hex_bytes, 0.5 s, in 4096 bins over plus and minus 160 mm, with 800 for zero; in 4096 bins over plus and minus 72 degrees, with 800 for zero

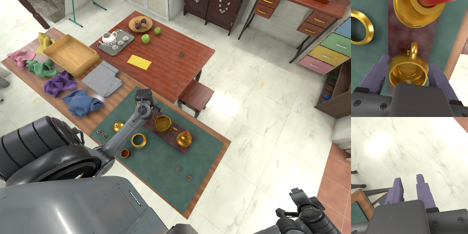R 531 662 -101, 50 82 26, 46 0 -89, 26. L -149 774 330, 1 100 0, 64 0 77, 72. Base. Camera 978, 0 93 37, 100 0 0

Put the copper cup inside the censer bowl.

800800800800800800B8867777B7D8808804A203BB800800800
